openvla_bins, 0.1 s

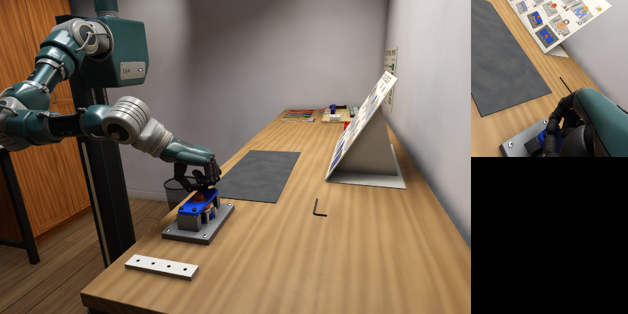R -68 75 667, 22 92 33, 95 -28 15, 0, tips 16 38 106, 20 54 108, 7 44 72, -9 41 64, -21 40 58. Base. Camera 318, -6 -95 -30

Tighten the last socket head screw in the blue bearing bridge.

128 128 128 128 128 128 0 127 122 131 127 134 130 128 128 128 128 128 128 128 128 128 128 128 128
